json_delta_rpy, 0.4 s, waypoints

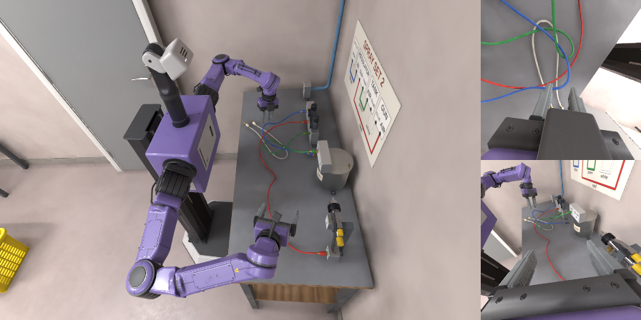R 436 -286 330, 17 89 -42, 99 -16 5, 94. L 335 309 176, -12 -15 -98, -90 -40 17, 32. Base. Camera 460 -667 1080, -19 60 -77, 98 15 -12

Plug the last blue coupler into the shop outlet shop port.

{"right": {"position": {"x": -0.2, "y": -0.3, "z": -0.5}, "rotation": {"roll": 0.1, "pitch": 0.0, "yaw": 0.0}}, "left": {"position": {"x": -8.0, "y": -27.4, "z": -14.1}, "rotation": {"roll": 1.0, "pitch": 3.6, "yaw": -11.7}}, "base": {"forward": -0.2, "left": 0.0, "turn_left": 0.0}}
